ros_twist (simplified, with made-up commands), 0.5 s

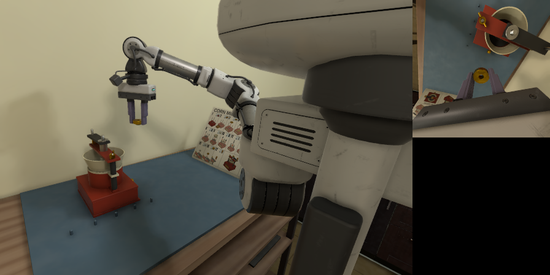R 728 5 1189, 0 0 -100, 86 52 0, 32. Base. Camera 95 355 1362, 64 -71 -30, -73 -68 7

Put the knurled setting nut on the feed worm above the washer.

twist: {linear: {x: 0.068, y: 0.158, z: -0.023}, angular: {x: 0.00, y: 0.00, z: 1.15}}
gripper: {position: 0.000}
cmd_vel: {linear: {x: 0.000, y: 0.000}, angular: {z: 0.000}}
